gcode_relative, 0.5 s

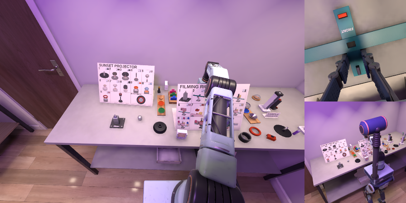R 686 -241 23, 1 0 -100, -2 -100 0, 31. Base. Head 0 46. Camera 1 135 696, 70 0 -72, 0 -100 0

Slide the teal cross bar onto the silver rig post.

G91 G1 X0.2 Y0.0 Z94.3 A0.0 B0.2 C0.5 S0.0
